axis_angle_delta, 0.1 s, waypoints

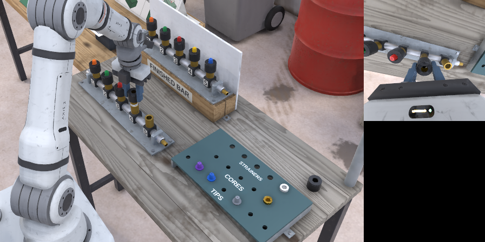R 455 290 129, -1 0 -100, 40 -92 0, 37. Base. Camera -29 -668 1048, 41 59 -70, 82 -58 -1

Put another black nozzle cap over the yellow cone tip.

position: 0.0 0.0 -2.5; rotation: -0.05 0.12 -0.99 0.3; gripper: 0.0
base: 0.1 0.0 0.0
